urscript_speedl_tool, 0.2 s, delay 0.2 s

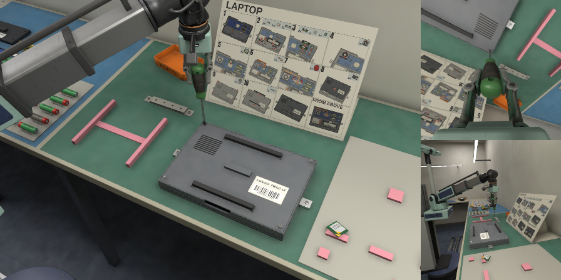R -64 619 775, 0 100 0, -100 0 0, 31. Base. Camera 820, -4 74 67, 100 6 0

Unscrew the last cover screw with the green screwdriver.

speedl(in_tool([0.005, 0.003, 0.000, 0.00, 0.00, -2.15]), a=5)
rq_move(197)
set_base([0.000, 0.000, 0.00])
